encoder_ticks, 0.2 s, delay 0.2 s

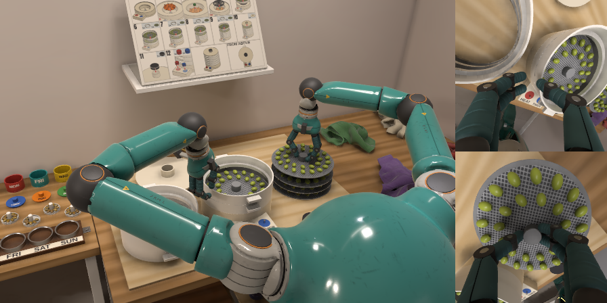R joints 110 60 -82 81 -78 88 -1, 572 -214 117, 1 0 -100, -71 -70 -1, 22, tips 0 -19 145, 12 19 147, -12 20 147. L joints 110 79 -75 119 -77 73 9, 460 164 157, 17 -23 -96, 54 -79 28, 15, tips 0 17 146, 12 -16 147, -12 -15 146. Torso joints 439. Base. Camera -452 499 874, 78 -34 -52, -39 -92 1
3298,2736,1120,2969,1155,3054,2040,22,0,-19,145,12,19,147,-12,20,147,3298,2948,1195,3397,1175,2884,2150,15,0,17,146,12,-16,147,-12,-15,146,439,0,0,2048

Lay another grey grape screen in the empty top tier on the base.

3370,2668,1146,2950,1187,3119,2113,7,0,-11,143,12,13,145,-12,13,145,3222,3133,1222,3404,1238,2886,1947,15,0,18,145,12,-16,147,-12,-15,146,439,0,0,2048
